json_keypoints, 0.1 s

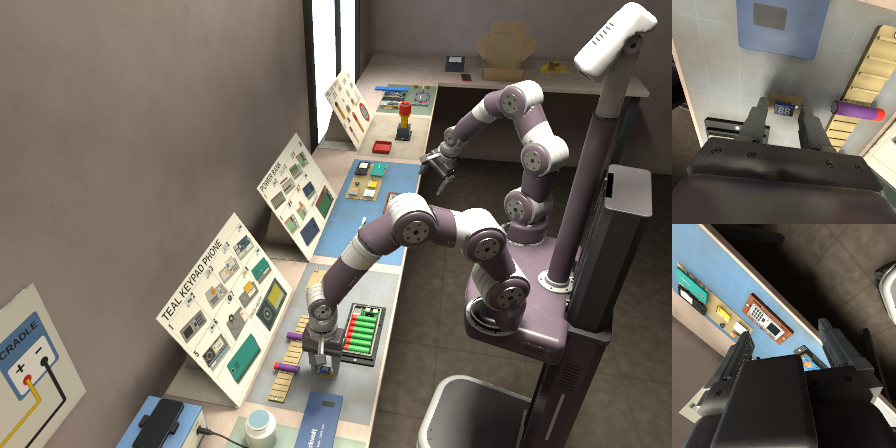R 401 -376 945, 35 -19 -91, -82 41 -40, 94. L 402 425 824, 0 -1 -100, 97 24 0, 44. Base. Camera -9 1114 1795, 39 -73 -56, -89 -46 -2
{"right": {"points": [358.5, -352.3, 1054.9, 447.7, -398.9, 968.2, 354.4, -352.3, 922.1]}, "left": {"points": [402.0, 426.1, 943.6, 432.9, 432.5, 823.5, 370.9, 417.0, 823.7]}, "base": [0.0, 0.0, 0.000]}

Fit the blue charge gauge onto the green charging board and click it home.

{"right": {"points": [358.6, -352.2, 1054.9, 447.8, -398.8, 968.1, 354.5, -352.2, 922.1]}, "left": {"points": [402.2, 425.5, 943.6, 413.7, 427.2, 823.5, 390.5, 421.5, 823.6]}, "base": [0.1, 0.1, 0.000]}
